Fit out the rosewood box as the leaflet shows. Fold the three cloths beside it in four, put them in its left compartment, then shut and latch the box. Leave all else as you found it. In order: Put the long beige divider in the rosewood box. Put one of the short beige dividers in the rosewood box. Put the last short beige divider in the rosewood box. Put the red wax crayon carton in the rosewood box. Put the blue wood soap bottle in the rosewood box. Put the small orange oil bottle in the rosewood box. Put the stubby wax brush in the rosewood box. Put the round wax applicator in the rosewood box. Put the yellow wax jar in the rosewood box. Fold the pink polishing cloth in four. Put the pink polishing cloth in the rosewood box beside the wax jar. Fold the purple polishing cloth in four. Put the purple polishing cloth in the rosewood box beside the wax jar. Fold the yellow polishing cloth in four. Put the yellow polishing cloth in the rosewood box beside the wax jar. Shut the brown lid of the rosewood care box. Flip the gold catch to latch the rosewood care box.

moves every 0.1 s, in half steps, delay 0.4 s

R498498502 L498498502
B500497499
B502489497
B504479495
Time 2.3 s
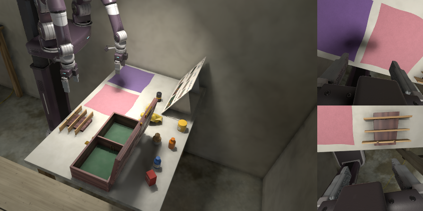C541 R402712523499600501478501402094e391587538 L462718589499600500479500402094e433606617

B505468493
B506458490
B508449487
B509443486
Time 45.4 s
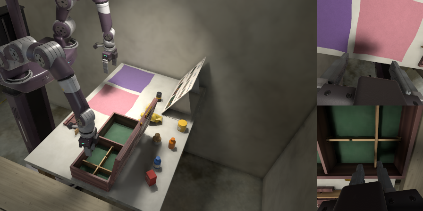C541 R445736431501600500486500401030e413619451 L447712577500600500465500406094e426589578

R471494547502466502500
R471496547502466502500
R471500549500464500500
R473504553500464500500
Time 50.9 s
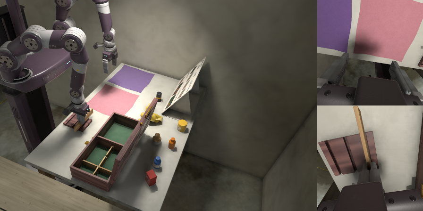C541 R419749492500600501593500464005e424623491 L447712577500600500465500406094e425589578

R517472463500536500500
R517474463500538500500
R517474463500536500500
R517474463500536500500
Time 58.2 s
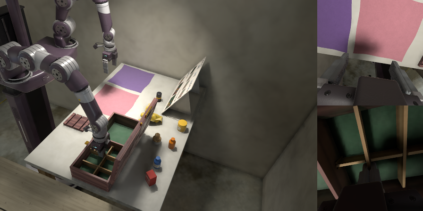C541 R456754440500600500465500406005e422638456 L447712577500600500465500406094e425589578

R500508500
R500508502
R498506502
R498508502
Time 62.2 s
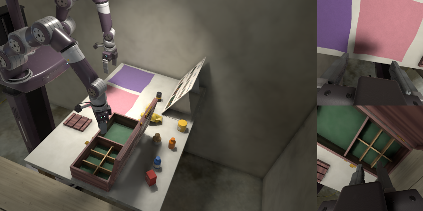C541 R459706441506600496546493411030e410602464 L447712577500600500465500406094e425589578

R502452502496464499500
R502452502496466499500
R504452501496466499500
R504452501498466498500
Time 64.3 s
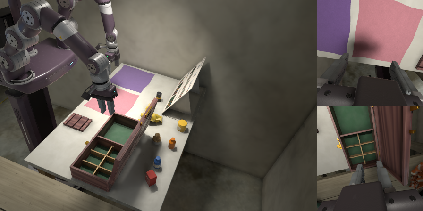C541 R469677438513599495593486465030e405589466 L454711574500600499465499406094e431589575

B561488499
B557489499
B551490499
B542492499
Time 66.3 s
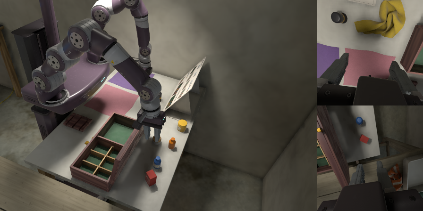C541 R515678408513599496593486465030e452589436 L501712544500600500464500407094e479589545

R505556507497464505500 L498498500
R505558507497464505500
R507556505499464504500
R507556505499464504500
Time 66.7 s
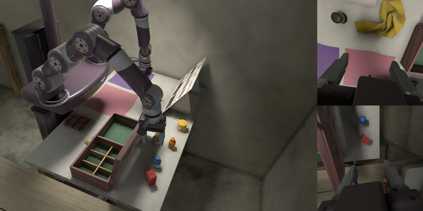C541 R517686408511599497597489480060e455592435 L501712544500600500464500407094e479589545

R507558505497464505500
R503562506497466505500
R503566506499466504500
R501576508501468504500
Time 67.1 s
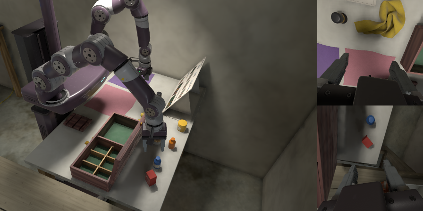C541 R518698410507600498599493507060e461599433 L501712544500600500464500407094e479589545

R499586506501470504500
R499592504501474504500
R499590504501478504500
R496580503500484502500
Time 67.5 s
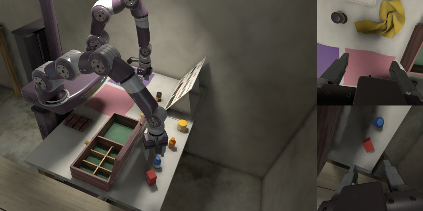C541 R520712411504600499595497532060e467608432 L501712544500600500464500407094e479589545

R496568503500490500500
R496548501
R498530500
hold
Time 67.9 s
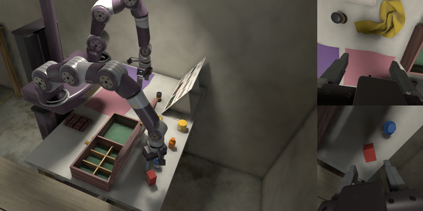C541 R520731412500600500587500549060e474622430 L501712544500600500464500407094e479589545

hold
hold
R498498500
R498500500
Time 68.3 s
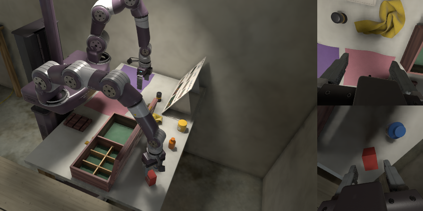C541 R519741412500600500586500551060e476630429 L501712544500600500464500407094e479589545

R500504500
R500510500
R498520500
R498528500
R500532498
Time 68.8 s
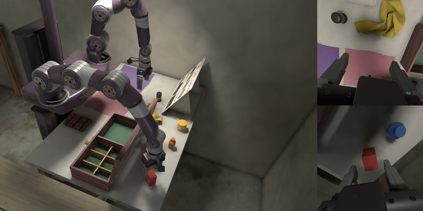C541 R519741412500600500586500551060e476631429 L501712544500600500464500407094e479589545

R498534500
R498534500
R498530500
R498522500
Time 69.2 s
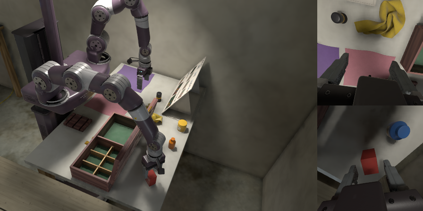C541 R520746412500600500586500551060e477634429 L501712544500600500464500407094e479589545

R498514500
hold
hold
hold
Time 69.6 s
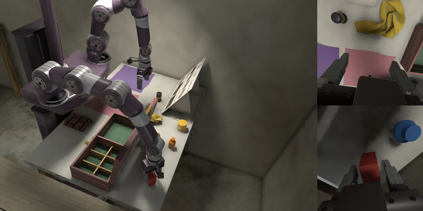C541 R520753412500600500586500551060e478641429 L501712544500600500464500407094e479589545

hold
R498498500500500500495
hold
R498498500500500500495
hold
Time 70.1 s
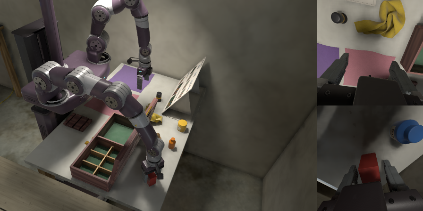C541 R520754412500600500586500551060e478643428 L501712544500600500464500407094e479589545

R498498500500500500495
hold
R498498500500500500495
hold
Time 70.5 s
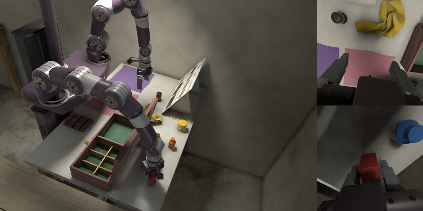C541 R520754412500600500586500551050e478643428 L501712544500600500464500407094e479589545

R498498500500500500495
hold
R498498500500500498495
hold
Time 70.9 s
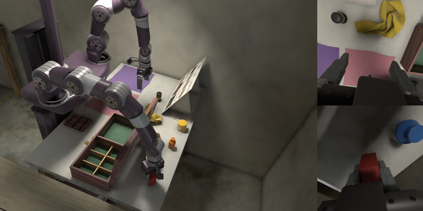C541 R520754412500600500586500551040e478643428 L501712544500600500464500407094e479589545

R498498500500500500504
hold
hold
hold
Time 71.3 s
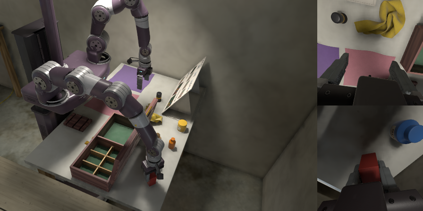C541 R520754412500600500586500551040e478643428 L501712544500600500464500407094e479589545

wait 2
R498492500
R498484500
R498472500500502500500
R496458501500504500500
R496438501500508498500
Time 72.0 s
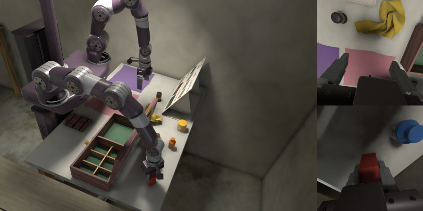C541 R520754412500600500586500551039e478643428 L501712544500600500464500407094e479589545

R496422501500510498500
R496410499500514498500
R494404499500518500500
R494402499500520500500
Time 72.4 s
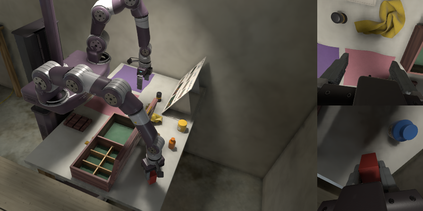C541 R520749412500600500587500550039e477638429 L501712544500600500464500407094e479589545

R494400499500520498500
R491400497501520496500
R488400498501520496500
R486402498501522496500
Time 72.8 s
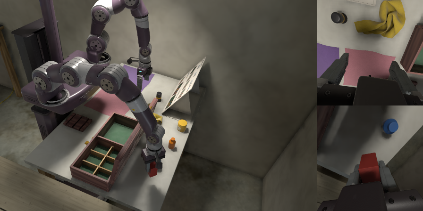C541 R519731411502600499591498541039e474623430 L501712544500600500464500407094e479589545

R483402496499524496500
R483402496499524496500
R483402496501524496500
R481404497501524496500
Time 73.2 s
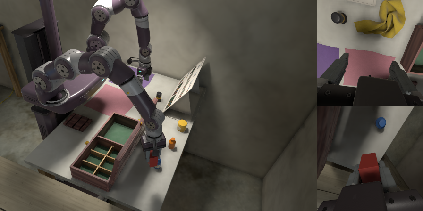C541 R518711411505600499596495527039e467607432 L501712544500600500464500407094e479589545

R475410498501524496500
R460428500500522498500
R442446503502520500500
R422470508503518504500
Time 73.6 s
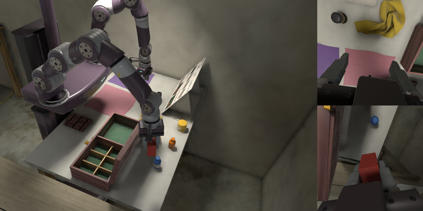C541 R515691410509600497599491510039e457594435 L501712544500600500464500407094e479589545

R408486510503516506500
R401496511503516508500
R399498513503516508500
R401500513503516508500
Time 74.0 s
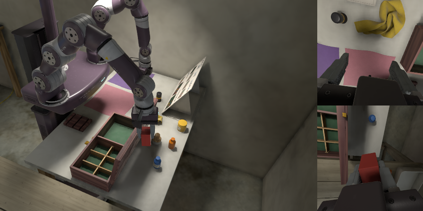C541 R507676410511599496599489494039e446584438 L501712544500600500464500407094e479589545

R404504510503514508500
R418520506503512506500
R434542502503512506500
R453566495503510506500
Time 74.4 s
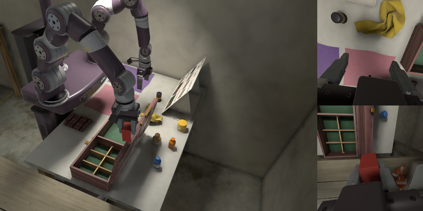C541 R488675412508600497598492482039e434577442 L501712544500600500464500407094e479589545

R466582491503508504500
R474590490501506504500e550528454 Le498500500
R476592489498506502500
R480592489498506502500
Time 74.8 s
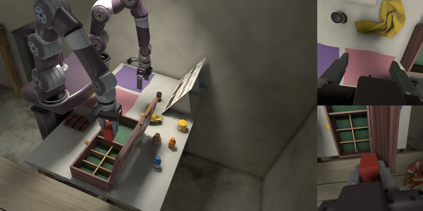C541 R471679413504600499596496473039e426575443 L501712544500600500464500407094e479589545

R480592491500506500500
R485592494500504500500
R491594495
R495590497
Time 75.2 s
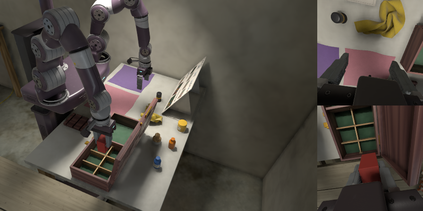C541 R466698411501600500595499468039e436581434 L501712544500600500464500407094e479589545

R498582498
R498560500
R498538500
R498518500
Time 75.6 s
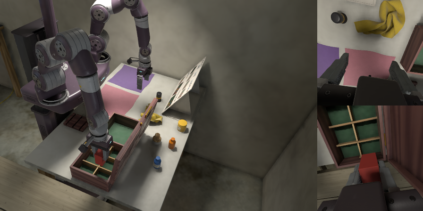C541 R463717410500600501594500465039e446594423 L501712544500600500464500407094e479589545

hold
hold
hold
R498504500e497508505 Le488506500
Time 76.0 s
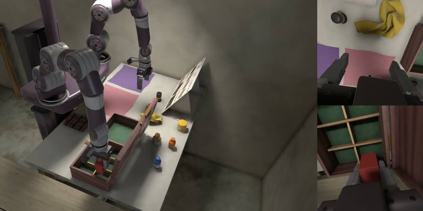C541 R463731409500600500594500465039e452605418 L501712544500600500464500407094e479589545

R498512500
R498524502
R500532500
R498546500
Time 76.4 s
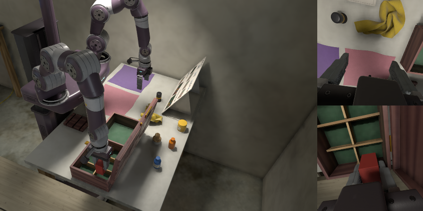C541 R463732409500600500594500465039e453606418 L501712544500600500464500407094e479589545

R498550500
R498548500
R498544502e520544483 Le498500500
R498536502e516536485
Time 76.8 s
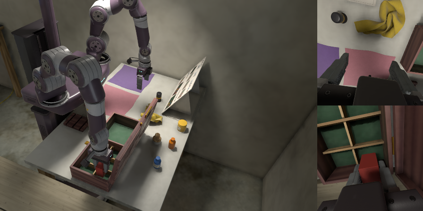C541 R463738409500600500594500465039e454610417 L501712544500600500464500407094e477589545

R498528502e511528490
R498518500e505520495
R498512500e503514495
R498508500
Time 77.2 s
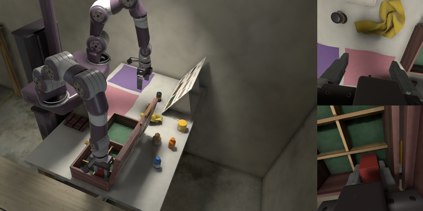C541 R462748409500600500594500465039e458620413 L501712544500600500464500407094e477589545

R498508500
R498510500
hold
hold
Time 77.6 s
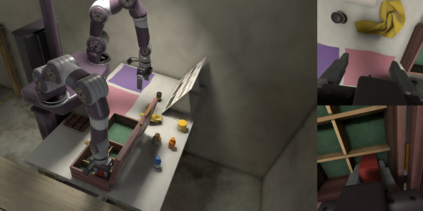C541 R462752409500600500594500465039e459625412 L501712544500600500464500407094e477590545

R498508500500500500511
R498504500
R500500500
R500492500
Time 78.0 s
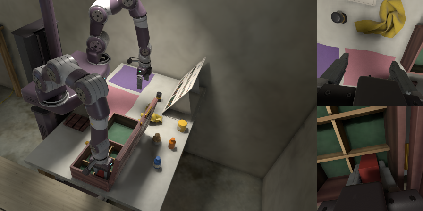C541 R463752409500600500594500465039e459625412 L501712544500600499464499407094e477590545

hold
hold
hold
hold
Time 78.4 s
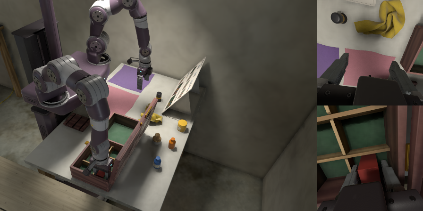C541 R463753409500600500594500465050e460625412 L501712543500600500464500407094e477590545

R498490500
R498480500
R498464502
R498448502
R499432504
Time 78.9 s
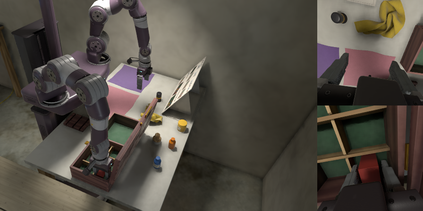C541 R463752409500600500594500465050e459625412 L501712544500600500464500407094e477590545

R501420504
R503410508
R508404511500500500500
R512402514500500498500
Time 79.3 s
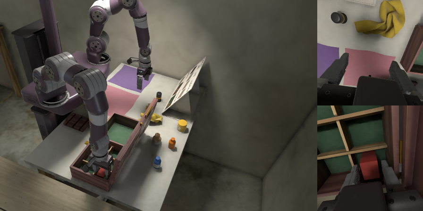C541 R463745409500600500594500465050e457618414 L501712544500600500464500407094e477590545

R517404516
R517404516502500498500
R518404515
R519402517500500498500
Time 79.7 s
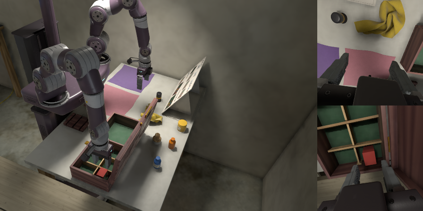C541 R464727411501600499594499465050e451602421 L501712544500600500464500407094e477590545

R519404517500500498500
R521408517500500498500
R529416516500500498500
R546436511499500496500
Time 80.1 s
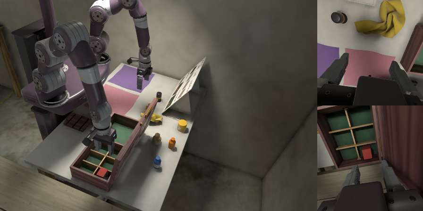C541 R467707414503600499594497465050e441587432 L501712544500600500464500407094e477590545

R566460508
R585480503501500496500
R595492502499500494500
R599498501499500494500
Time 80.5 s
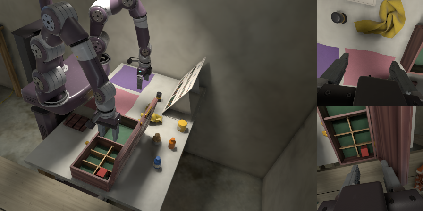C541 R472688417505600497594495465050e431578442 L501712544500600500464500407094e477590545

R600500503499500494500
R596504506499500494500
R588514507499500494500
R573534513
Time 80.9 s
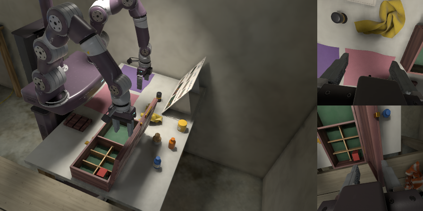C541 R489683418507600497593492465050e437580442 L501712544500600500464500407094e477590545

R558556520500500500500
R544572524500500502500
R536582527502498502500
R533588529502498502500
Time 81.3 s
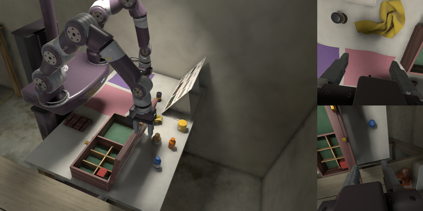C541 R509684419509599496593490465050e450587441 L501712544500600500464500407094e477590545

R531590530503500504500
R527588530503500504500
R523588531503500504500
R519590530503500504500
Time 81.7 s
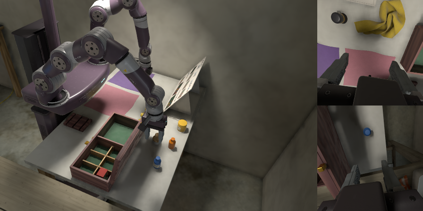C541 R519698424508600497593492465050e462598441 L501712544500600500464500407094e477590545

R512588528503500504500
R508582523501500504500
R504570516500500502500
R501550506
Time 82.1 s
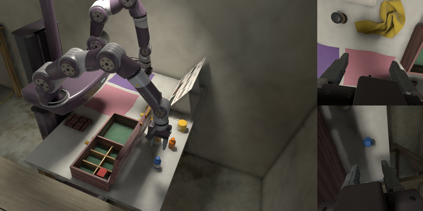C541 R525717430503600499594496465050e472613442 L501712544500600500464500407094e477590545

R498530502
R496514501
hold
hold
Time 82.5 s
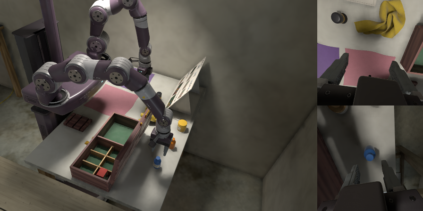C541 R528734435500600500594500465050e479627444 L501712544500600500464500407094e476590545

hold
R498502498500500500495
R498508498
R498516500
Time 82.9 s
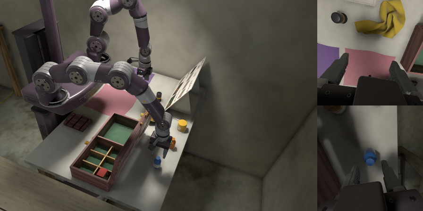C541 R528738435500600500594500465050e480630444 L501712544500600500464500407094e477590545

R500522500500500500497
R500526500
R498528500
R498528500
